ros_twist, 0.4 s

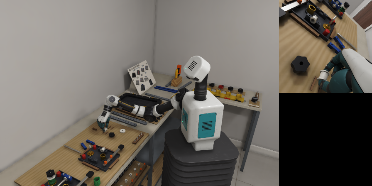R 551 -373 854, 0 0 -100, 58 81 0, 3, tips 15 35 124, 16 61 124, 6 43 72, -9 40 64, -21 39 58. Base. Camera 487 991 1773, -12 -90 -42, -99 13 2

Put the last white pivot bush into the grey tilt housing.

twist: {linear: {x: -0.006, y: 0.102, z: 0.082}, angular: {x: 0.00, y: 0.00, z: 0.03}}
gripper: {position: 0.000}
thumb: {thumb_x: 0.002, thumb_y: 0.003, thumb_z: 0.000}
index: {index_x: 0.000, index_y: 0.000, index_z: 0.000}
middle: {middle_x: 0.000, middle_y: 0.001, middle_z: -0.011}
ring: {ring_x: -0.001, ring_y: 0.000, ring_z: -0.010}
little: {little_x: 0.002, little_y: 0.000, little_z: -0.008}
cmd_vel: {linear: {x: 0.000, y: 0.000}, angular: {z: 0.000}}
